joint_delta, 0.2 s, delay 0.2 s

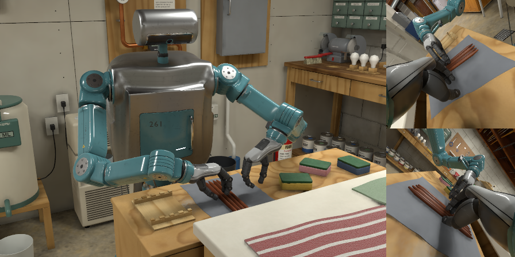R joints 54 11 -41 87 85 -69 -53, 497 71 22, -4 46 -89, -8 88 46, 18, tips 15 31 124, 21 64 125, 4 64 125. L joints 52 45 -30 110 83 -86 -34, 486 193 38, 0 0 -100, -21 98 0, 26, tips 15 -27 124, 21 -68 126, 4 -67 125. Torso joints 185. Base. Camera 1499 -328 560, -91 29 -30, 30 95 -1

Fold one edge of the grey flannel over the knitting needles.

R509513492562447510610515t500493500i500507500m500507500 L565464491447423506629506t500503500i500498500m500497500 B500500500
